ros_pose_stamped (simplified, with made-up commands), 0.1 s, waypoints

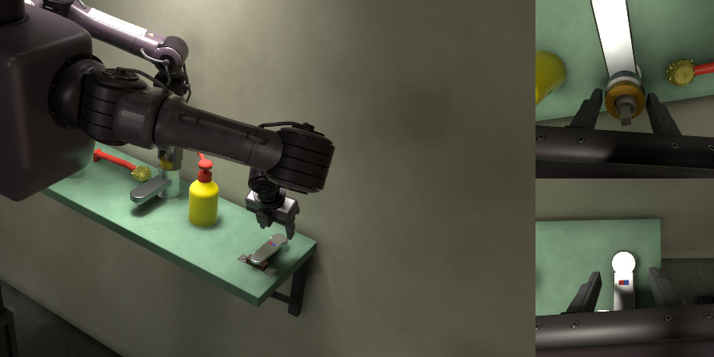R 491 -315 69, 43 3 -90, 7 -100 0, 60. L 519 32 102, 0 0 -100, 26 97 0, 56. Base. Camera -604 -906 971, 74 42 -53, 55 -83 9
right_pose: {position: {x: 0.4911, y: -0.3153, z: 0.0691}, orientation: {x: -0.975, y: -0.036, z: -0.219, w: 0.007}}
right_gripper: {position: 0.0604}
left_pose: {position: {x: 0.5192, y: 0.0322, z: 0.1023}, orientation: {x: 0.131, y: 0.991, z: 0.001, w: 0.002}}
left_gripper: {position: 0.0558}
base: {forward: 0.0000, left: 0.0000, turn_left: 0.000}

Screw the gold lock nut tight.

right_pose: {position: {x: 0.4911, y: -0.3157, z: 0.0690}, orientation: {x: -0.975, y: -0.039, z: -0.221, w: 0.007}}
left_pose: {position: {x: 0.5198, y: 0.0326, z: 0.1018}, orientation: {x: -0.014, y: 1.000, z: 0.002, w: 0.001}}
base: {forward: 0.0001, left: 0.0004, turn_left: 0.001}
